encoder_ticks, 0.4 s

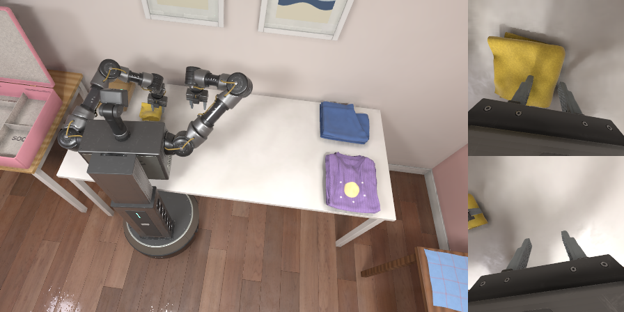R joints 143 46 -119 136 -72 33 2, 371 -300 1031, 0 0 -100, -10 -100 0, 60. L joints 109 -15 -121 85 -65 22 4, 482 -27 843, 1 16 -99, -7 -98 -16, 50. Torso joints 644. Base. Camera -659 -468 2344, 48 -2 -88, 2 -100 4
3679,2571,692,3598,1225,2421,2065,60,3290,1876,672,3018,1308,2301,2097,50,644,0,0,2048

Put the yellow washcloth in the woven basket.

3679,2571,692,3598,1225,2421,2064,60,3270,1880,684,3010,1289,2283,2086,50,644,0,0,2048
